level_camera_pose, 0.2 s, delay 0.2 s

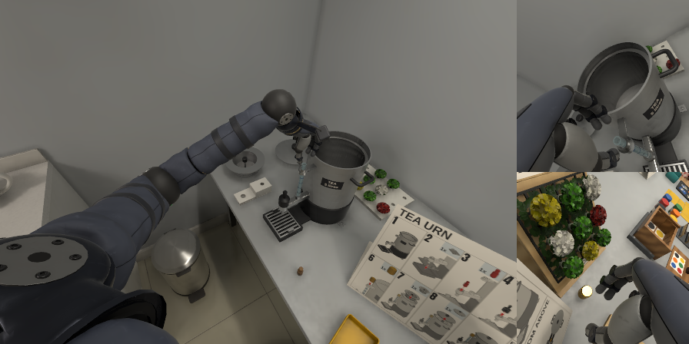R 588 596 -7, -2 98 17, 65 15 -74, 41, tips 15 19 124, 23 75 126, 6 74 126, -10 40 66, -22 39 60. L 135 441 499, 4 100 2, -71 4 -70, 33, tips 15 -23 125, 24 -71 126, 6 -71 125, -10 -40 66, -22 -39 59. Base. Camera 763, 0 71 70, 100 0 0
R647649248498598517565515426041t500500500i500500500m500500500r500500500l500500500 L534610375504600502429504430033t500500500i500500500m500500500r500500500l500500500 B500500500

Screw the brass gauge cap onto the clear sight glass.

R656668238506598520531517406041 Li500499500l500500499
